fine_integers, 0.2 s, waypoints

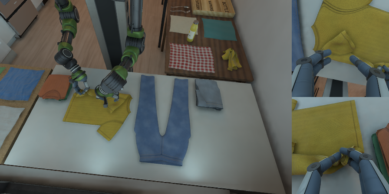R 402 -100 37, 49 1 -87, -3 -100 -2, 0, tips 0 -5 142, 12 6 145, -12 8 145. L 458 103 103, -18 0 -98, 18 -98 -3, 45, tips 0 32 146, 12 -31 147, -12 -31 147. Base. Camera 826 329 838, -48 -2 -88, -11 99 3
40194,-10049,3681,-30272,520,-7837,0,0,-528,14197,1152,642,14458,-1151,763,14489,45754,10281,10253,-30985,-2907,2802,4541,0,3194,14578,1152,-3056,14678,-1151,-3059,14686,0,0,0

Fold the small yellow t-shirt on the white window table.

38861,-11288,4285,-30742,1021,-5668,0,0,268,13800,1152,-55,14150,-1152,-132,14090,45758,10301,10248,-30983,-2907,2802,4555,0,3202,14573,1152,-3067,14672,-1151,-3071,14680,-41,-1,0
